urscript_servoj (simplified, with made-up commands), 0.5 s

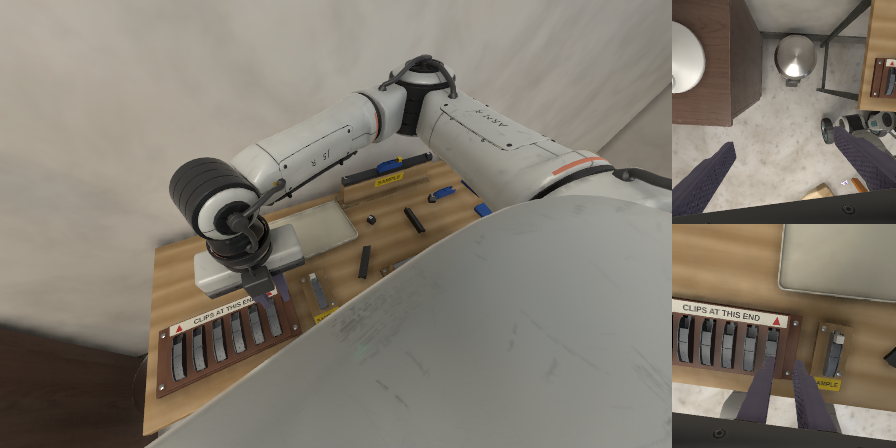R joints 89 21 -91 121 -92 89 111, 318 -35 901, 0 0 -100, -20 -98 0, 24. L joints 15 122 -4 99 122 -97 6, 322 494 1125, 0 0 -100, 0 -100 0, 128. Torso joints 350. Base. Head -35 52. Camera 131 -42 1312, 50 -35 -79, -57 -82 0
right: servoj([1.5447, 0.3723, -1.5957, 2.1060, -1.6134, 1.5527, 1.9316])
right: rq_move(208)
left: servoj([0.2700, 2.1227, -0.0695, 1.7282, 2.1372, -1.6988, 0.0986])
left: rq_move(0)
set_torso([0.350])
set_base([0.000, 0.000, 0.0000])
set_head([-0.6098, 0.9091])

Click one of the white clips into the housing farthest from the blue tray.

right: servoj([1.5473, 0.8704, -1.5827, 2.3126, -1.6060, 1.5557, 1.6488])
set_base([0.000, 0.000, -0.0001])
